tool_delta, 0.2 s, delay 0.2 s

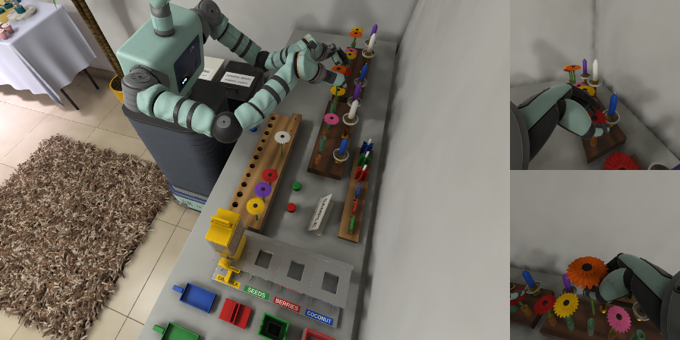R 243 634 760, 34 74 58, 86 0 -51, 0, tips 13 30 105, 18 42 105, 3 44 104. L 314 709 946, 65 70 -30, -41 0 -91, 29, tips 12 -19 105, 18 -60 106, 3 -60 105. Base. Camera 898, -6 84 54, 100 7 0

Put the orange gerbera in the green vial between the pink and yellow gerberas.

R494500506500500500500t501507498i500500500m500499499 L500500500500500500501t500500500i500501500m500500500 B500500500
